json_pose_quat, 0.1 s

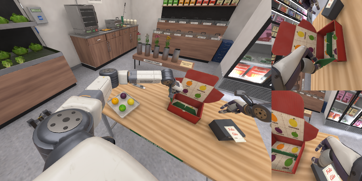R 714 -104 168, 4 36 -93, 100 -6 2, 14, tips 15 27 124, 15 67 125, 7 44 74, -10 40 66, -21 39 59. L 659 187 155, 28 28 -92, -68 74 1, 0, tips 15 -38 124, 17 -51 125, 7 -45 63, -10 -43 56, -22 -42 51. Base. Head 43 42. Camera 111 57 630, 54 50 -67, 68 -73 0
{"right": {"position": [0.714, -0.104, 0.168], "rotation": [0.120, -0.713, -0.677, -0.139], "gripper": 0.014, "thumb": [0.015, 0.027, 0.124], "index": [0.015, 0.067, 0.125], "middle": [0.007, 0.044, 0.074], "ring": [-0.010, 0.040, 0.066], "little": [-0.021, 0.039, 0.059]}, "left": {"position": [0.659, 0.187, 0.155], "rotation": [0.185, -0.355, 0.913, 0.079], "gripper": 0.000, "thumb": [0.015, -0.038, 0.124], "index": [0.017, -0.051, 0.125], "middle": [0.007, -0.045, 0.063], "ring": [-0.010, -0.043, 0.056], "little": [-0.022, -0.042, 0.051]}, "base": [0.000, 0.000, 0.000], "head": [0.749, 0.740]}

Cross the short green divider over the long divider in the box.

{"right": {"gripper": 0.013, "index": [0.015, 0.066, 0.125], "middle": [0.007, 0.044, 0.073], "ring": [-0.010, 0.041, 0.065], "little": [-0.021, 0.039, 0.060]}, "left": {"position": [0.667, 0.132, 0.157], "rotation": [0.183, -0.256, 0.948, 0.048], "thumb": [0.017, -0.049, 0.121], "index": [0.018, -0.039, 0.121], "little": [-0.021, -0.041, 0.051]}}
